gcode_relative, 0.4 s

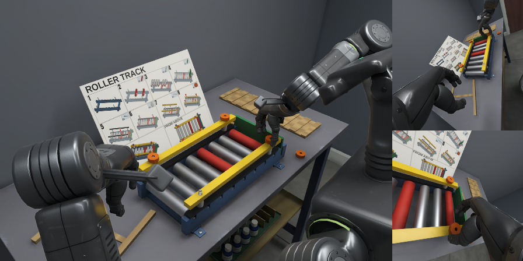R 406 -128 125, 0 1 -100, 87 -49 -1, 55, tips 13 9 124, 24 78 125, 7 78 126, -10 40 66, -21 39 60. L 359 400 282, 11 -13 -99, -63 76 -17, 38, tips 15 -20 124, 24 -73 125, 6 -73 125, -10 -40 66, -22 -39 60. Base. Camera -3 609 693, 57 -60 -56, -71 -70 2

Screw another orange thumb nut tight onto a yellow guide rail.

T1 G91 G1 X21.3 Y-10.8 Z0.0 A0.0 B0.0 C0.0 S44.8
T1 M100 (thumb) 0.6 4.0 -0.3
T2 G91 G1 X0.7 Y0.7 Z-0.5 A0.0 B0.0 C0.0 S38.2
